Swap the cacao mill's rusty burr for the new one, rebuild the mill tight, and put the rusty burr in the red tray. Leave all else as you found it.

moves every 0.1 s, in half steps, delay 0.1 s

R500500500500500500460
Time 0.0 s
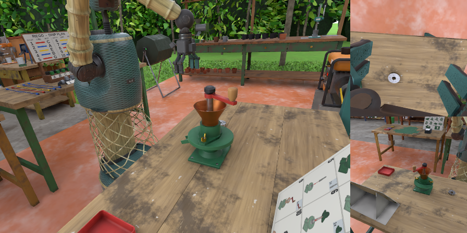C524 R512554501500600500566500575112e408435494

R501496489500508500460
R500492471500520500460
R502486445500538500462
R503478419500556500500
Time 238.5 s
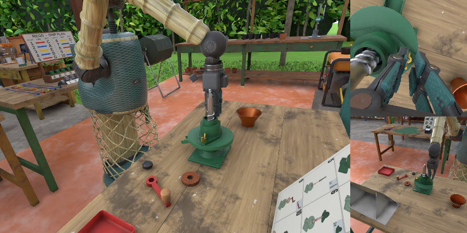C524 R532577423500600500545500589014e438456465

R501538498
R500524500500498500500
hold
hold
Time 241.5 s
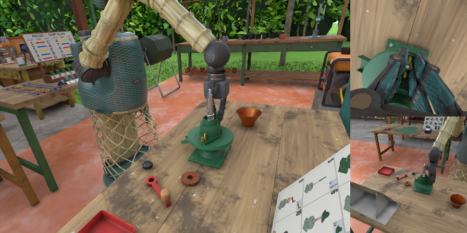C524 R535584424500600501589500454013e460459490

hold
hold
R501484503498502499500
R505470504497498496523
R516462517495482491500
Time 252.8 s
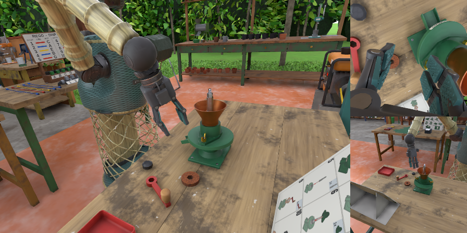C524 R493574390527596511588471538056e396454444

R437582446486486524500
R444574451486488524500e544528488
R454562458488490521500e538526490
R466546468491492514500
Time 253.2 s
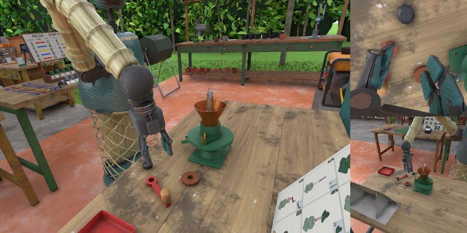C524 R480591378508600505587491549056e405461441

R478530481494494508500
R488512492496498505500
hold
hold
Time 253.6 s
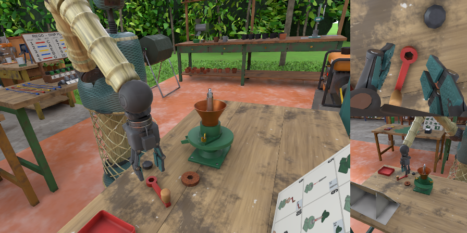C524 R474599373500600501585499553056e409464439

R502500501
R500502500
R500512500
R501526503
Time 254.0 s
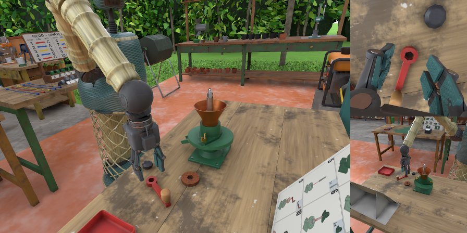C524 R474599373500600500585500552056e409464439

R501536503500498500500
R500540500
R500534500
R502526501
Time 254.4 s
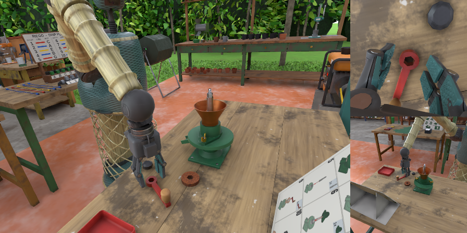C524 R474606373500600500585500553056e411468437

R502512501
hold
hold
R499498502500500500460
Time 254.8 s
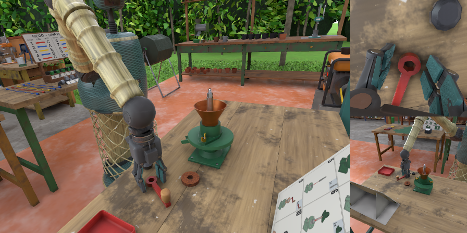C524 R474610373500600500585500553056e412469436

R499500502500500500460
R500500500500500500460
R500500500500500500466
hold
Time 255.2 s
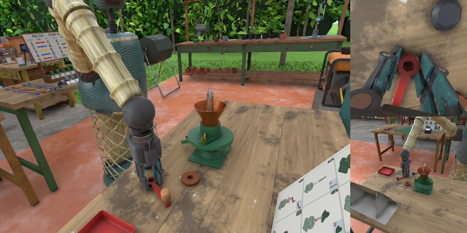C524 R474610373500600500585500553034e412469436

hold
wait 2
R503480504
R508458506
R524434518
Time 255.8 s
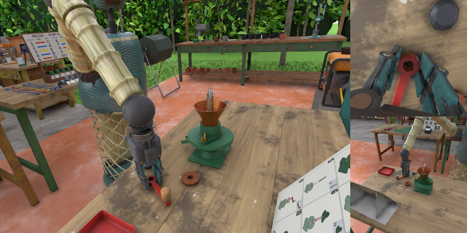C524 R475607374500600501585500553033e412469437

R543416531
R555404538497500501500
R561398540e512454550
R562398543
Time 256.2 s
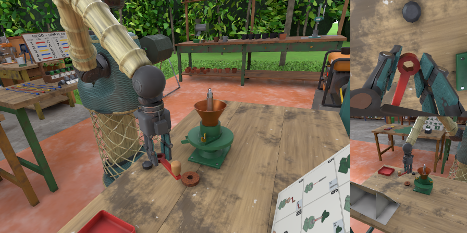C524 R484588380500600499585500553033e414459445

R560398542
R562398541498502499500
R563398544
R564400546
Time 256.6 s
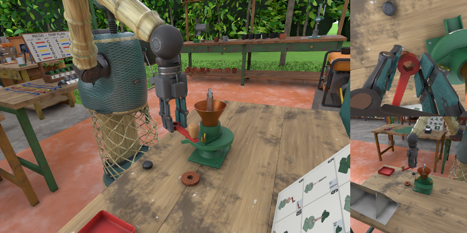C524 R498566389500600498585500552033e416450457

R567404545
R574414549501500498500e524484538
R576424550499500497500e527490535
R572446548e533496533
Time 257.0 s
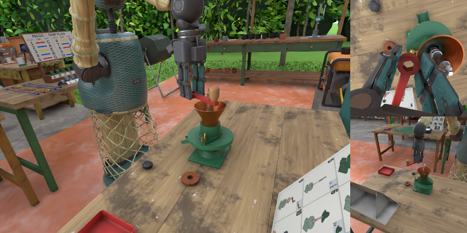C524 R514546400501600498585500552033e422445467

R562470543e534502525
R545504531e529506514
R527530517e522510504
R512540508e514510498
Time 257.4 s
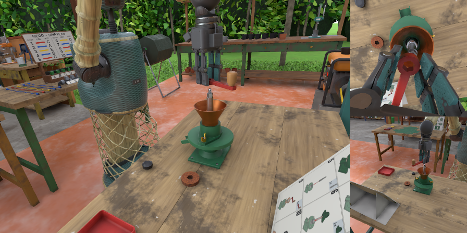C524 R526543408501600498585500552033e430446473

R503536504e507508495
R500520500498500499500e502504496
hold
hold
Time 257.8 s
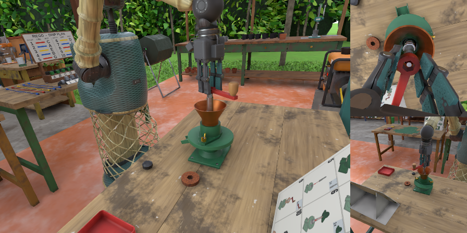C524 R527548408501600498585500552033e432447472

hold
R499500502
R499504502
R501506503
R503506504
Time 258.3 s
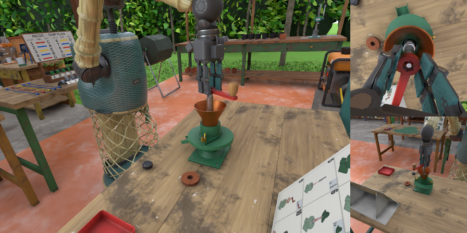C524 R527549409502600497585500552033e432447472

hold
hold
R499504502
R497504501
R496504498
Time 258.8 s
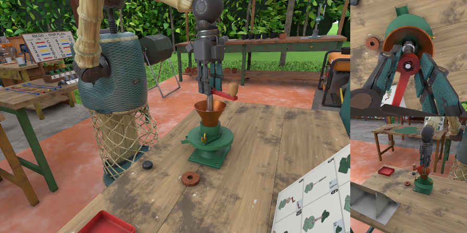C524 R527549409502600497585500552033e432447472

hold
R499504497
R503504499
hold
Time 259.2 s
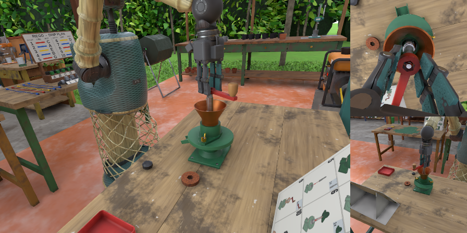C524 R527549409502600498585500552033e432447472

hold
R500506500
R499510502
R500514500
R500500500
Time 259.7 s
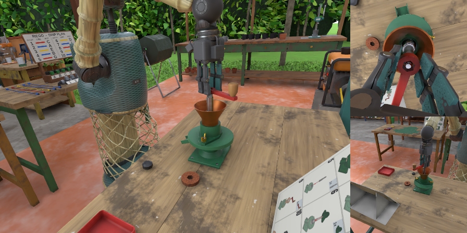C524 R527549409502600497585500552033e432447472

hold
hold
hold
hold
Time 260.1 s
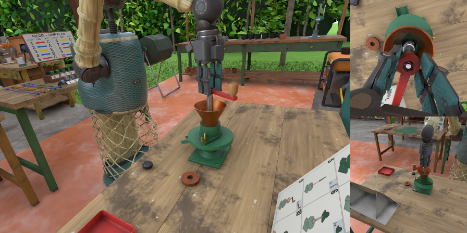C524 R527549409501600498585500552033e432447472

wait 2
R499502502500498500500
R498502504500496500500
R499502502
R498500499498502499500
R499498497498506499500
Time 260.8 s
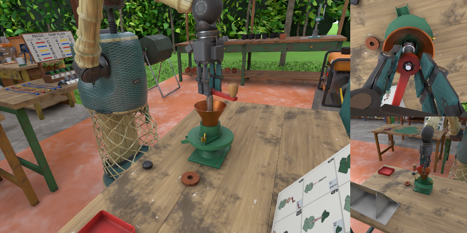C524 R526550409502600498584500554033e431447472

R501498498500506500500
R503498499500500500500
R503500499500494500500
R502498501
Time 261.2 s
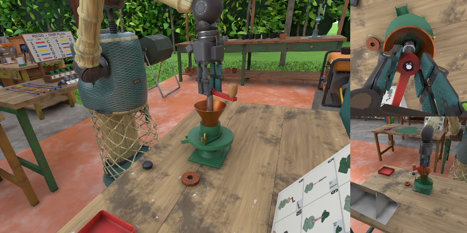C524 R527550409502600497586500552033e432447472

R504498502498500499500
R503498504498504499500
R500498504500506500500
R499500502
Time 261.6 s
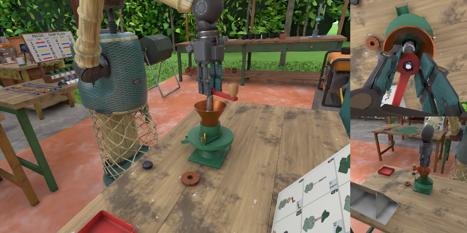C524 R527550409502600497585500552033e432447472

R500500500500498500500
hold
R500498500
hold
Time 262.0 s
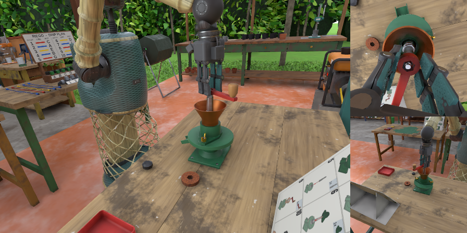C524 R527550409501600498586500552033e432447472

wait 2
R500500500
R500502500
R500506500
R500508500498498499500
R500508500
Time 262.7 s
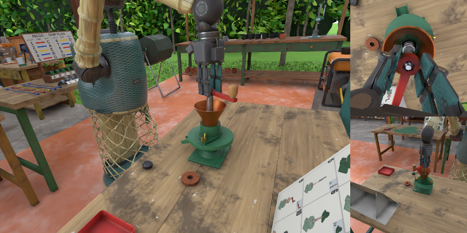C524 R527551409501600497585500552033e432448472

R499506502
R500506500
R500506500
R500508500
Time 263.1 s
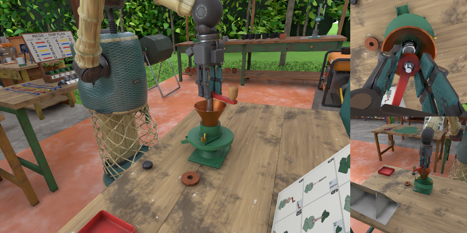C524 R527552409502600497585500553033e433448472

R500508500
hold
R500500500
hold
hold
